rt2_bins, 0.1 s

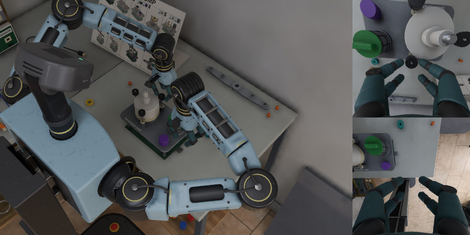R 343 -146 260, 0 0 -100, -1 -100 0, 29, tips 18 -22 131, 19 23 131, -19 23 131, -19 -23 131. L 476 74 168, 0 0 -100, -6 100 0, 29, tips 19 23 131, 19 -22 131, -19 -23 131, -19 23 131. Base. Camera -145 -567 1230, 43 41 -81, 68 -73 0

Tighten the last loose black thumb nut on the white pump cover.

0 128 128 128 128 128 128 188 128 128 128 128 128 128 128 128 128 128 128 128 128 128 128 128 128 128 244 128 124 125 128 136 123 128 135 123 128 120 123 128 128 128
